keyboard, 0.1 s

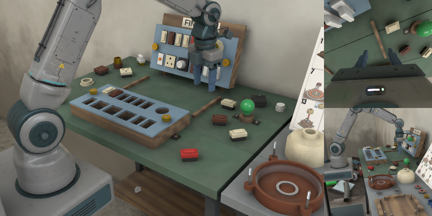R 114 479 1056, 0 100 0, 57 0 -82, 59. Camera 565, -2 47 88, 100 4 0

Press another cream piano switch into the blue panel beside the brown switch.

> d19 f5 s2 q4
